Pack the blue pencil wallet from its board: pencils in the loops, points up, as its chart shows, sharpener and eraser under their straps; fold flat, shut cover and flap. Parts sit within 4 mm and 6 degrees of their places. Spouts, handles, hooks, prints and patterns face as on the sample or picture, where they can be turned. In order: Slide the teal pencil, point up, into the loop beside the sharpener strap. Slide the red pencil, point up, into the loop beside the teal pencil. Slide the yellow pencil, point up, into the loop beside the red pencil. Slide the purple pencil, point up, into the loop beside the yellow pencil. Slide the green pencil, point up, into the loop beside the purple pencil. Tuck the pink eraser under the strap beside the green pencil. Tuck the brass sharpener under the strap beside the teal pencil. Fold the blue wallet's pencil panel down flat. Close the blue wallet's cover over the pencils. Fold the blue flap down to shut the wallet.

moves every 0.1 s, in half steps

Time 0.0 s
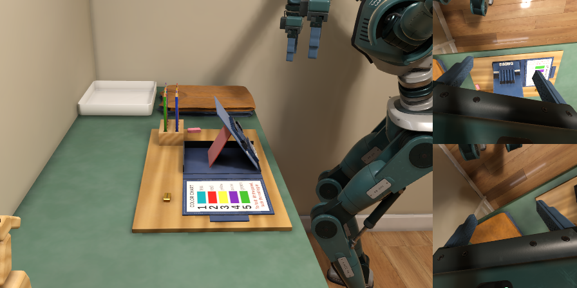C524 R563574595499600500474500403110e594494659 L562552514500600499474499403110e612512460

hold
B500501501
B501504503
B503509505
B505513508
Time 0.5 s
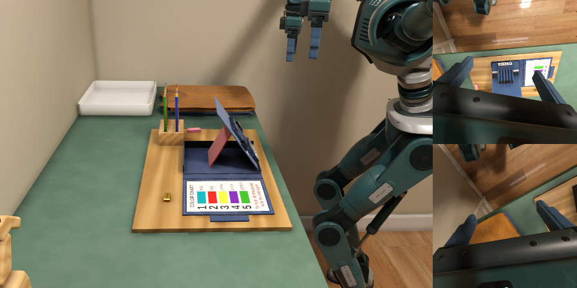C524 R562574593499600500475500403110e592494657 L562552512500600499475499403110e612512458

B506517511
B507521513
B508525515
B509528518
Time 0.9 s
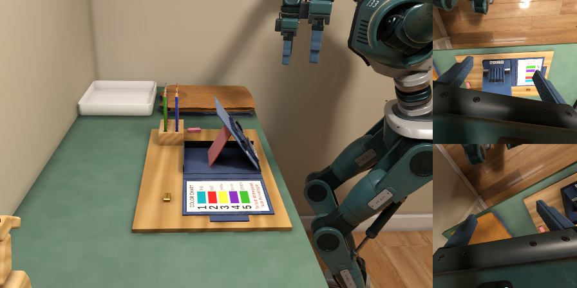C524 R557574582499600500479500402110e584494647 L559552501500600499479499402110e612512449

B510530520
B510532521
B511535522
B512537523
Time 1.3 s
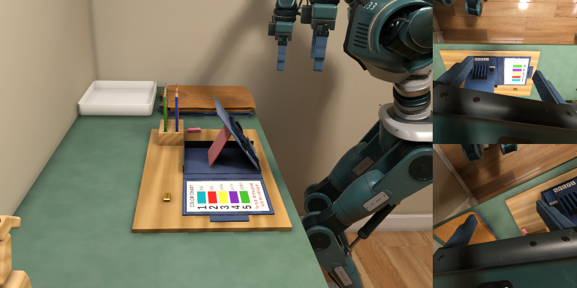C524 R550574566499600500484500401110e572494630 L557552486500600499484499401110e612512434

B512537523
B512538524
B512538524
B512537524
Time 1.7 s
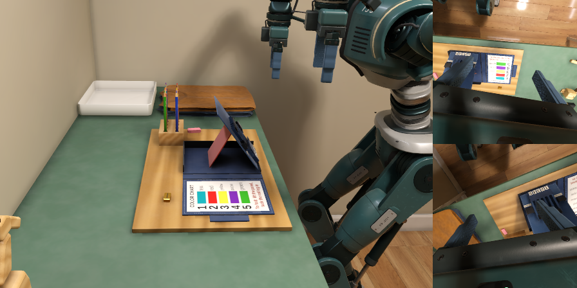C524 R542574541499600500492500400110e560494610 L555552461500600499492499400110e614512417

B511536523
B511535522
B511533521
B510531520
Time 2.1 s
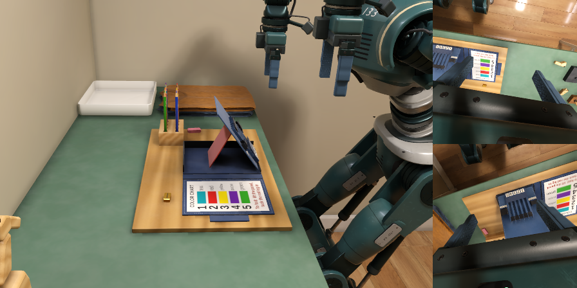C524 R537574522499600500498500400110e550494590 L555552444500600499498499400110e617512401

B509528518
B508525515
B507521513
B506518511
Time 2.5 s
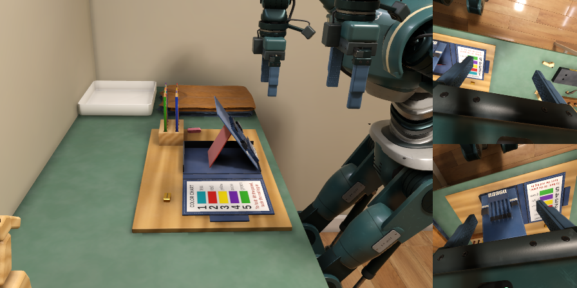C524 R533574505499600500504500400110e543494575 L556552427500600499504499400110e620512390

B504514509
B503509506
B502505503
hold
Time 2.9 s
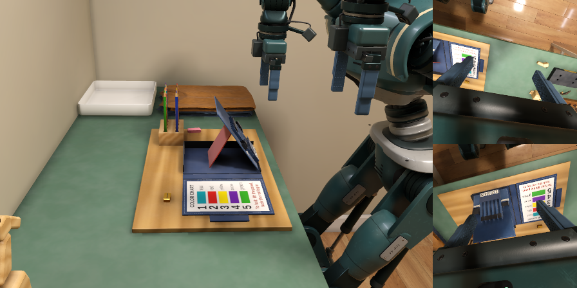C524 R532574498499600500506500400110e541494569 L557552421500600499506499400110e621512385

hold
hold
hold
hold
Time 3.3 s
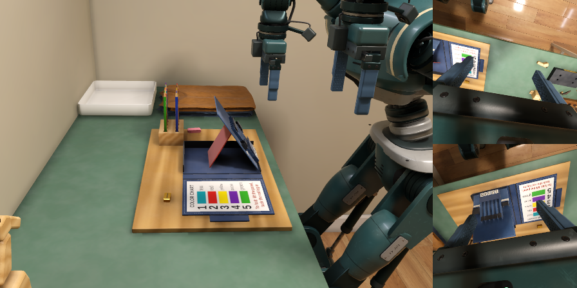C524 R532574498499600500506500400110e541494569 L557552421500600499506499400110e621512385

R489500509501500502460
R476502518500500504460
R459504533499500505460
R443506546498500508460
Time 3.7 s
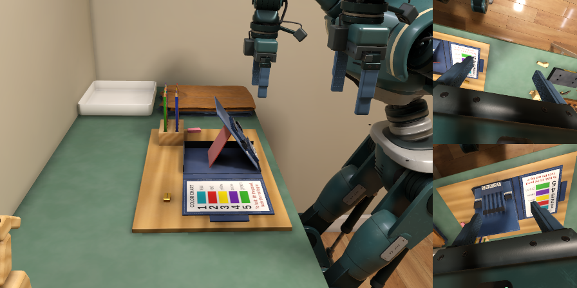C524 R526574504496600499506500400086e541494572 L557552421500600499506499400110e621512385

R427506558500500512460
R416506566501500513460e501506550
R410506572499500514460e504508551
R408506573499500514460e502512552
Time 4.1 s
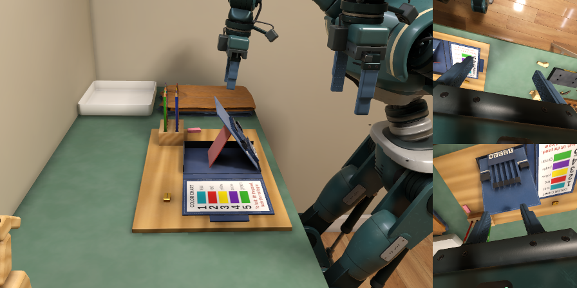C524 R510576516487599499506500400055e540496584 L557552421500600499506499400110e621512385

R410506572499500514460e502514547
R411508569500500516500
R411508569500500516500
R409506570499502514500
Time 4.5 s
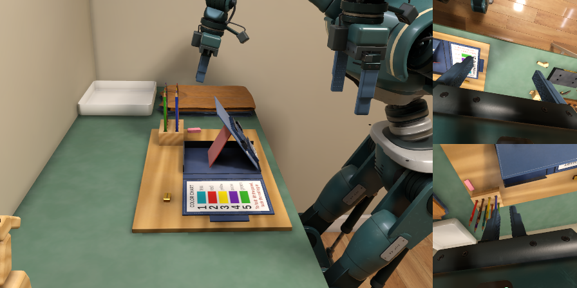C524 R487577534475597498506500400015e540500593 L557552421500600499506499400110e621512385

R410506572499502514500
R412506571499500514500
R422504561499500514500e495532528
R435504551500500512500e494532522
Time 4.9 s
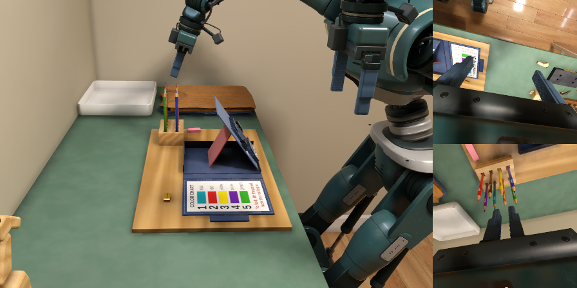C524 R469579548466594498506500400015e539507600 L557552421500600499506499400110e621512385

R454502536499500507500e495524515
R470502524500500504500
R485500511
hold
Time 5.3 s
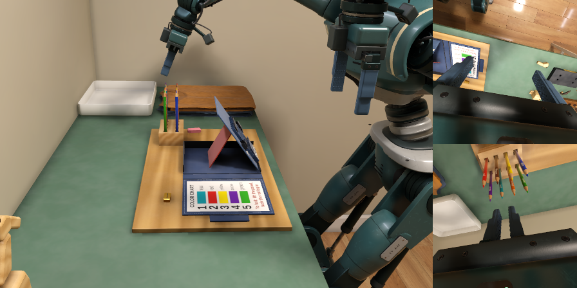C524 R464579553463593498506500400015e539511603 L557552421500600499506499400110e621511385

hold
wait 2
L500502500
L497506499501498502500
L495510496504494502500
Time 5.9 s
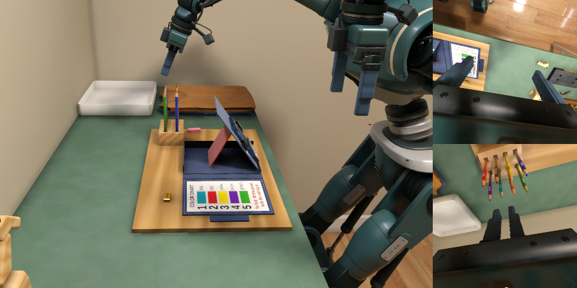C524 R464579553463593498506500400015e539511602 L556553421499600499507499400110e621512385

L493516495504492502500
L489522497505490504500e497528490
L487528498506488503500e495538487
L483532498509488504500e493542488
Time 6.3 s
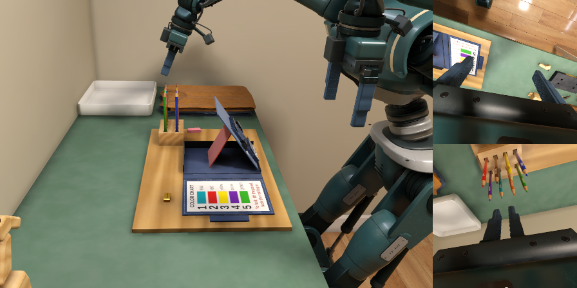C524 R464579553463593498506500400015e539511602 L554557420497600503514504401110e620518383

L479538503510486506500e493544488
L475542509508486507500e484548488
L471546514507488505500e477550488
L469548522509488504500e471554489
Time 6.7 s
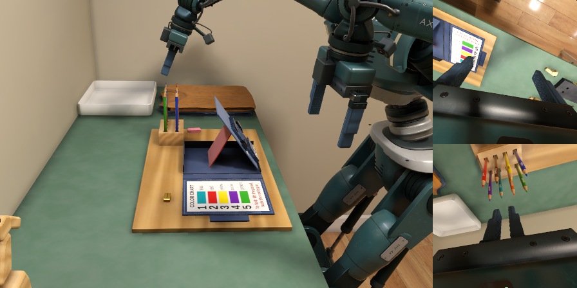C524 R464579553463593498506500400015e539511602 L549566422492599510524511403110e617528380

L465548531510490506500e463554491
L461548541508492507500
Re499500498 L459548549507494505500e447550500
L459546558506496506500e439542502
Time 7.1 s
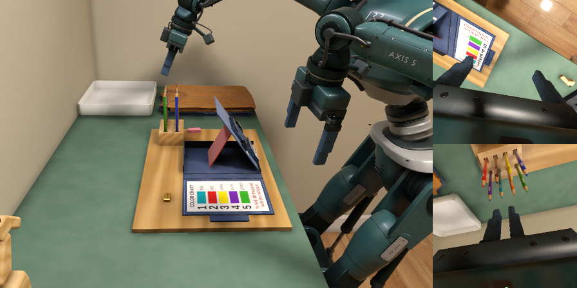C524 R464579553463593498506500400015e539511602 L541577430488598516530519406110e607541379

L457538566504498507500e432532506
L460538571502500508500e429528513
L463532572499504510500e428518515
L469530575496506509500e424508520
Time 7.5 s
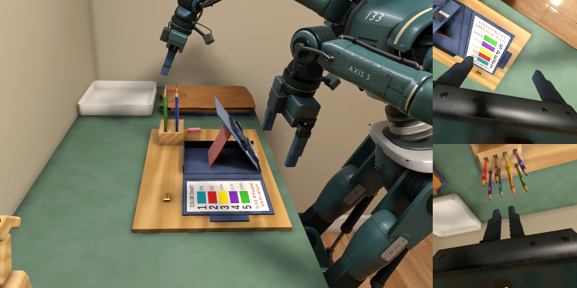C524 R464579553463593498506500400015e539511602 L532585443483597517529522407110e592547382

L471524574494506510500e421502527
L474522572493508511500e427492525
L479520567492508514500e432482527
L483516558490508515500e435472532
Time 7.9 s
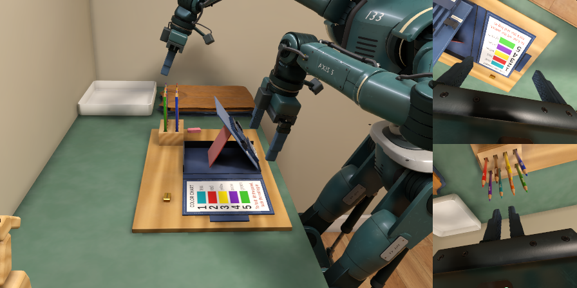C524 R464579553463593498506500400015e539511602 L526590459476596513522519404110e575545388

L485514550489510513500e441470534
L488514544489510513500e445466533
L490514535487508514500e453462534
L490510527487508514500e460460532
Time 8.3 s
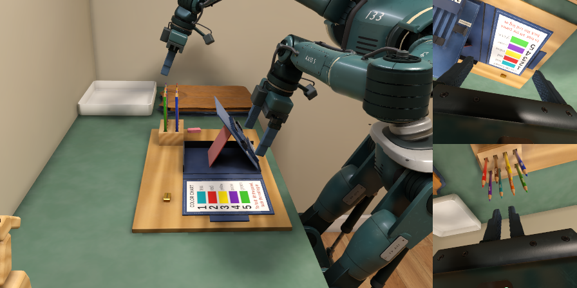C524 R464579553463593498506500400015e539511602 L522594471465593506513511402110e563537396

L490508519489508513500e468462532
L492506514490506510500e474464526
L493506508490506510500e478466526
L494506506492504509500e482474522
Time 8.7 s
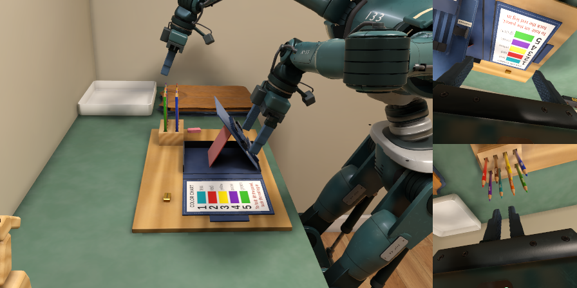C524 R464579553463593498506500400015e539511602 L520595474458591501508505400110e556529402

L497504502494504506500e489478518
L497502499496502505500
L497502499498502504500e496488509
L498500501e499488505
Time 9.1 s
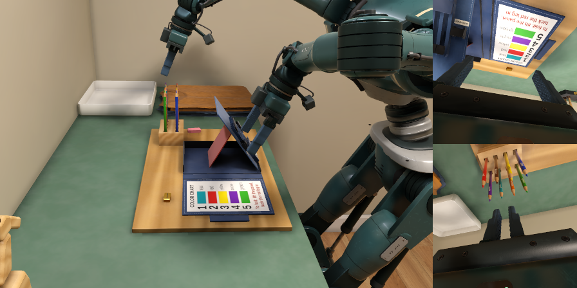C524 R464579553463593498506500400015e539511602 L519596474453588498505501400110e555526404

Le499500503
hold
hold
R500502500 L500504500
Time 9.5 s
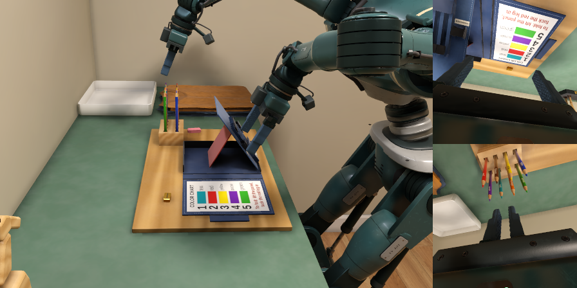C524 R464579553463593498506500400015e539511602 L519596474453588498505500400110e554526405

R501510502501500502500 L500516500
R501520502 L500532500
R504534502 L499552498498498501500
R505544504 L497566499e481532515
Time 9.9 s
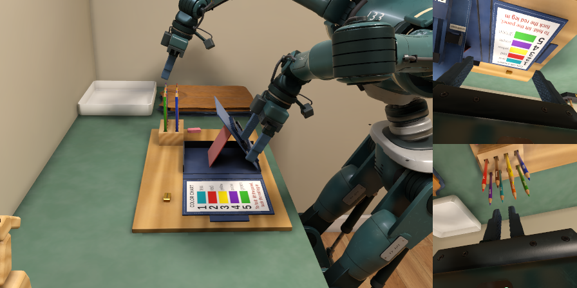C524 R464583553462593498506500400015e538512603 L519603474453588497506500400110e553530405

R505548504501500502500 L498574501
R504548502e494526506 L500574500
R500542500e492536507 L502572499
R500532500 L500564500500498500500
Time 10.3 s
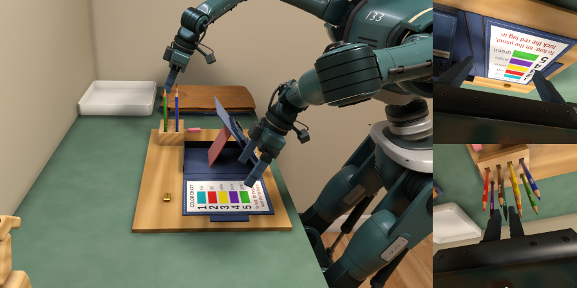C524 R465593554462592499506501400015e537518604 L519619474453588497506500400110e550539408

R500520500 L498550501
R500512500 L500536500
L500524500
L500514500
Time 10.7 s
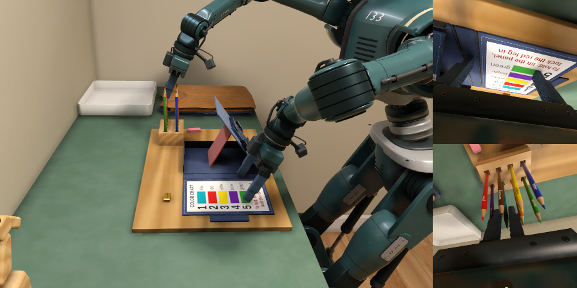C524 R465596554462592499506501400015e536519604 L519627474452588496507500400109e549545410

L500514500500500500500
hold
hold
hold
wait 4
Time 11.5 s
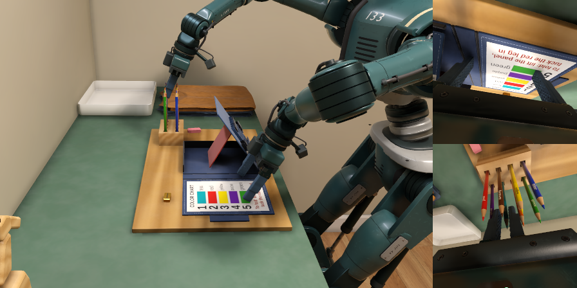C524 R465596554462592499506501400015e536520604 L519627474451587496507500400109e549545410

R497502499500500500485
hold
R498502501
hold
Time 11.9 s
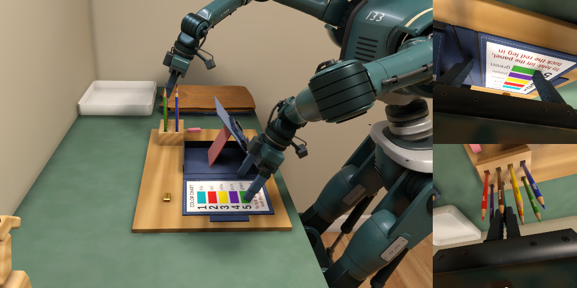C524 R465596554461592498506501400007e536520604 L519627474451587496507500400110e549545410

hold
hold
R497496499
R497488499
R497474499
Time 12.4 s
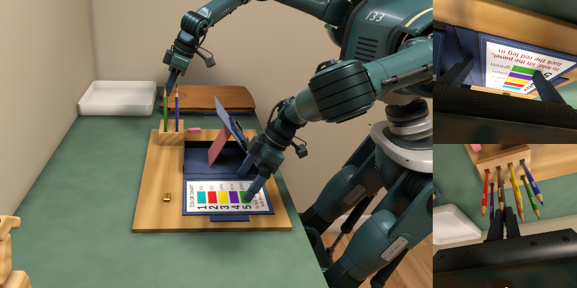C524 R465594554461592499506501400007e536519604 L519627474451587496507500400110e549545410

R500456500
R500438500
R500422500
R500412500
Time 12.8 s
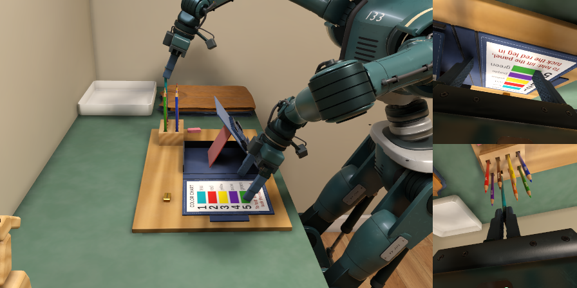C524 R465579554461592498506501400007e539514605 L519627474451587496507500400110e549545410

R499404498
R499400498e517458493
R499398498e517458490 Le496500505
R506410490500498496500e512466484
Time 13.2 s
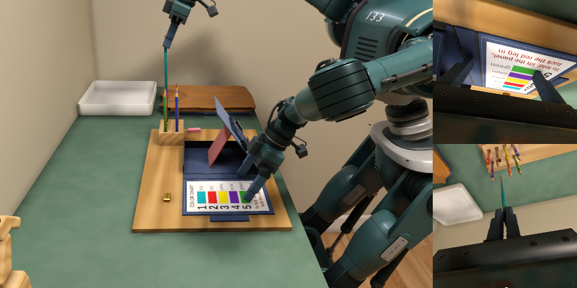C524 R466557553462592498506501400007e542505604 L519627474451587496507500400110e549545410

R517432477500500491500
R530458455501500486500
R545486438502500478500
R556506424502500471500
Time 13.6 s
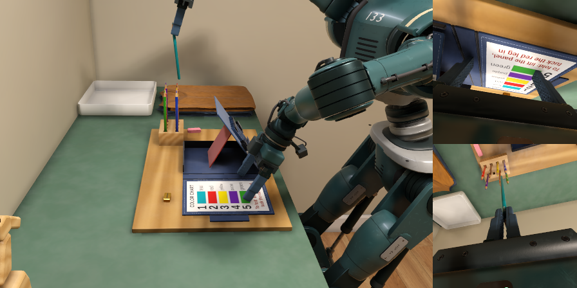C524 R472549545471596499506500400007e542501597 L519627474451587496507500400110e548544410

R562516419503500469500
R564518415503500469500
R564518415500500468500e483500434
R557520419501500469500e484506435
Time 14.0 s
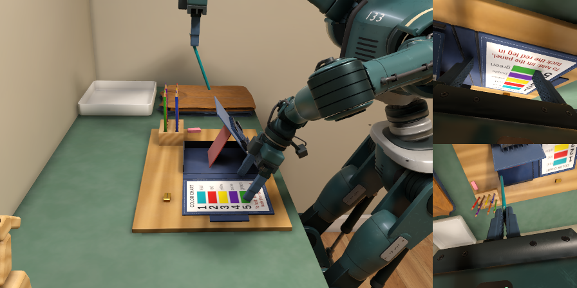C524 R488553524497600500506500400007e538501583 L519627474451587496507500400110e548544410

R548524427501500474500e483516438
R533532437501500477500
R517542449501502481500
R504548459500500484500
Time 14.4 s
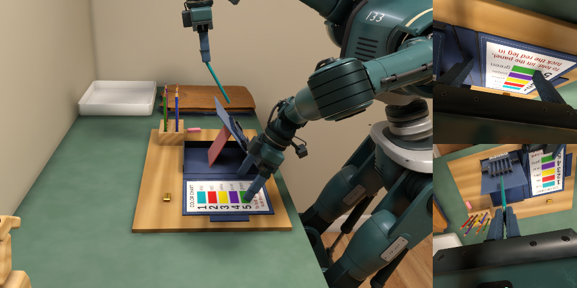C524 R495560511514599501505501400007e534506571 L519627474451587496507500400110e548544410

R499550466499500487500
R498542471500500491500
R498528480500500496500
R499516489501500497500
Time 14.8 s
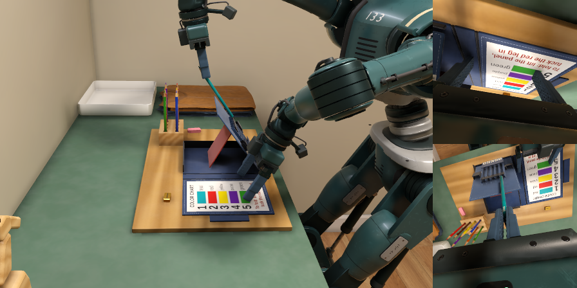C524 R495568506520598501506500400007e531513563 L519627474451587496507500400110e548544410

hold
hold
hold
R496506500
R496510500
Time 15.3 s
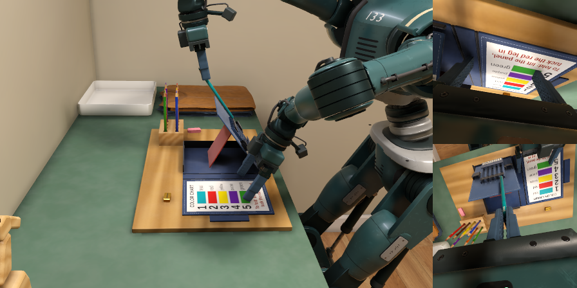C524 R495568506520598502506500400007e531514563 L519627474451587496507500400110e548544410

R496516500498500501500
R496520500499500503500
R500522500
R504520500
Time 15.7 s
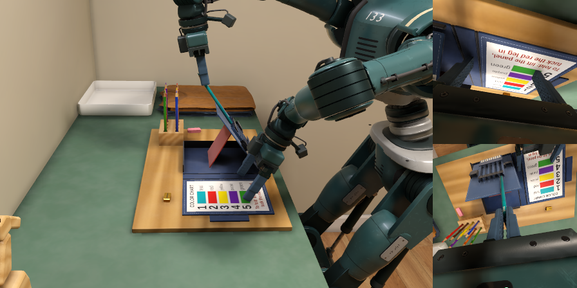C524 R494572506519598501506500400007e531515564 L519627474451587496507500400110e548544410

R507518501
R510518501
R512522500
R514528501
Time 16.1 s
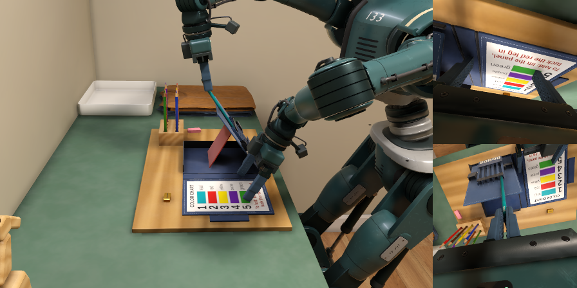C524 R497576506518598501505500400007e530515566 L519627474451587496507500400110e548544410

R520534503e498502508
R522536502501500497500e499502510
R523536501
R522534502
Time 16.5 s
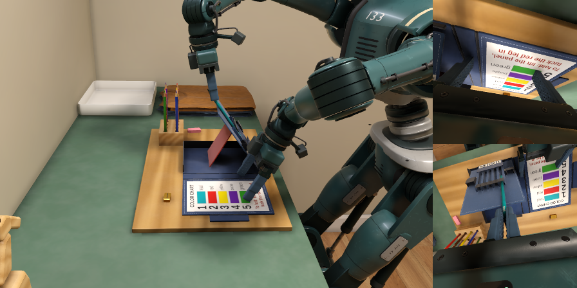C524 R500582506519598501505500400007e530516568 L519627474451587496507500400110e548544410

R517526502
R510518501
R505512501
R503506501
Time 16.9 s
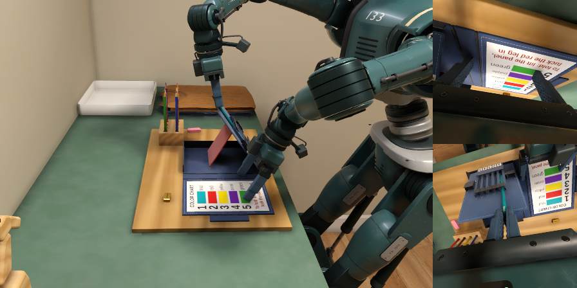C524 R503586506519598501505500400007e529517569 L519627474451587496507500400110e548544410

hold
hold
R500502500501498497510
R500502500501498497508
hold
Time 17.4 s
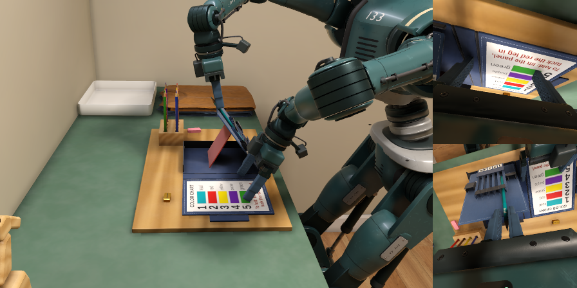C524 R504587506520598501506500400015e529517569 L519627474451587496507500400110e548544410

R497500499
R490494499
R481484499501500497500
R471476498
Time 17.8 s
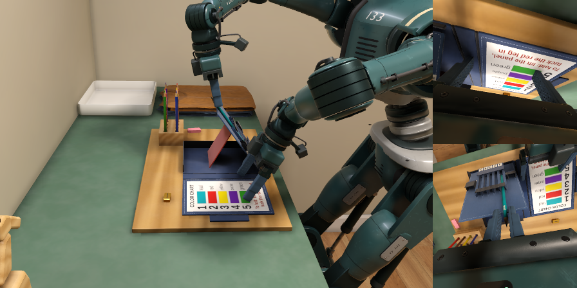C524 R502585506521598501506500400015e529517568 L519627474451587496507500400110e548544410

R467472498500500496500
R470476501500500496500
R479484503
R488492507
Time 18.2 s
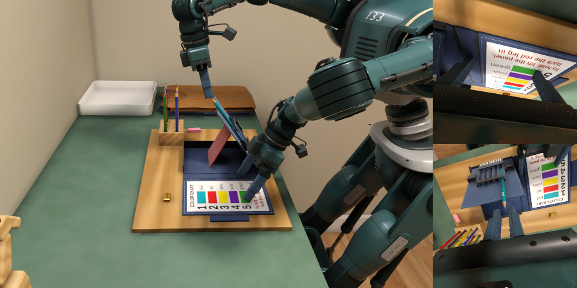C524 R497580506523597501506500400015e529518564 L519627474451587496507500400110e548544410

R495500512
R501508513
R508516507
R514522504501500502500
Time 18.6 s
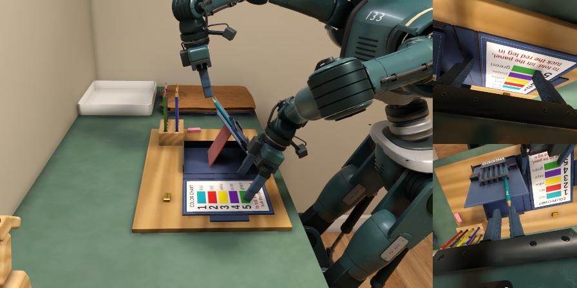C524 R497581508523597501506500400015e529518567 L519627474451587496507500400110e548544410

R517528502501500506500
R517530502500500516500
R513528502499500526500e510470529
R508526502500500532500
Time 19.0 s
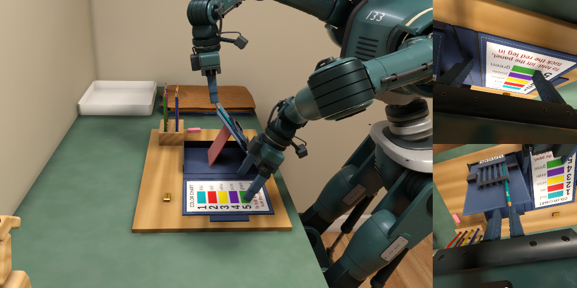C524 R500584509511599500506500400015e530514572 L519627474451587496507500400110e548544410

R508524502499502535500
R508526502498500533500
R509526504498500529500
R508524502500500521500
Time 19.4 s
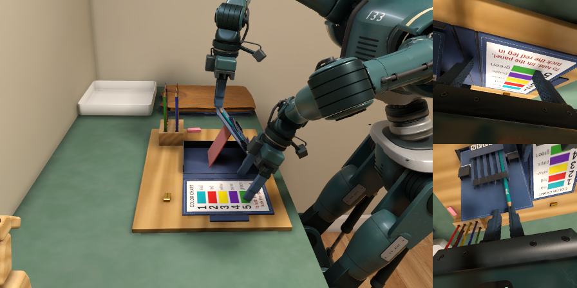C524 R502587508488599498506499400015e533507576 L519627474451587496507500400110e548544410

R506520503502500512500
R502518503501500506500
hold
hold
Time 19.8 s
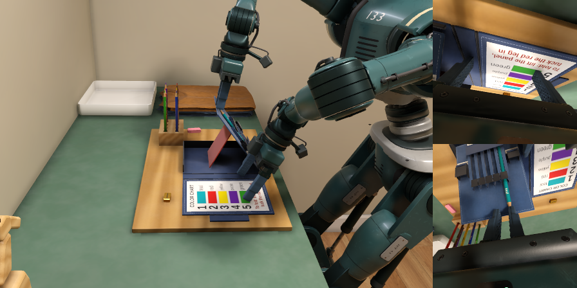C524 R504588509479598498507499400015e534505576 L519627474451587496507500400110e548544410

R504508502
R505500504
R502488512
R494474522501502502500
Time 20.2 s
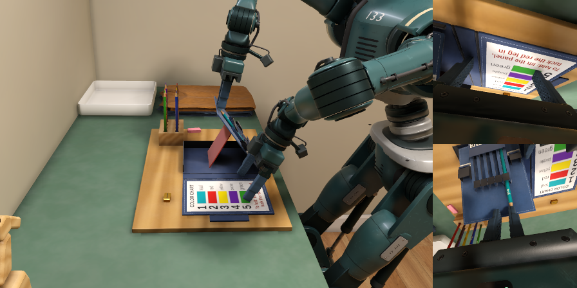C524 R504587510480598498506500400015e535504577 L519627474451587496507500400110e548544410

R480476541500500504500
R463486560501500506500e514490549
R451494576499500507500e515496558
R445498582499500507500
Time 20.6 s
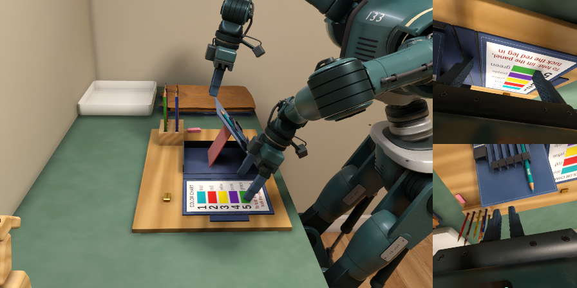C524 R498583522475597498506500400015e538502587 L519627474451587496507500400110e548544410

R443498585500500509500
R443500585500500509500
R443498585499500510500
R443500585500500509500
